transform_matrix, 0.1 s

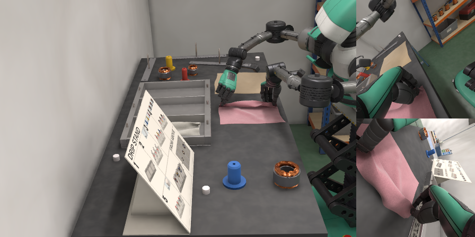R 557 -178 35, 43 -9 -90, 21 98 0, 0, tips 15 40 124, 16 55 125, 7 44 65, -10 42 58, -22 41 53. L 343 -128 24, 0 0 -100, 20 98 0, 0, tips 14 -46 122, 19 -57 125, 3 -58 125, -13 -52 121, -27 -54 109. Base. Camera 928 1461 845, -9 -88 -46, -99 14 -7
right matrix: -0.880 0.207 0.427 0.557 0.187 0.978 -0.088 -0.178 -0.436 0.002 -0.900 0.035; gripper: 0.000; thumb: 0.015 0.040 0.124; index: 0.016 0.055 0.125; middle: 0.007 0.044 0.065; ring: -0.010 0.042 0.058; little: -0.022 0.041 0.053
left matrix: -0.981 0.195 0.002 0.343 0.195 0.981 0.000 -0.128 -0.002 0.000 -1.000 0.024; gripper: 0.000; thumb: 0.014 -0.046 0.122; index: 0.019 -0.057 0.125; middle: 0.003 -0.058 0.125; ring: -0.013 -0.052 0.121; little: -0.027 -0.054 0.109
base: 0.000 0.000 0.000

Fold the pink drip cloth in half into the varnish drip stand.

right matrix: -0.880 0.207 0.429 0.558 0.188 0.978 -0.086 -0.175 -0.437 0.005 -0.899 0.027; thumb: 0.016 0.046 0.122; index: 0.017 0.050 0.123; ring: -0.010 0.043 0.057; little: -0.021 0.041 0.053
left matrix: -0.981 0.195 0.002 0.343 0.195 0.981 0.002 -0.126 -0.001 0.002 -1.000 0.020; thumb: 0.019 -0.072 0.108; index: 0.020 -0.039 0.117; middle: 0.004 -0.048 0.121; little: -0.027 -0.053 0.109
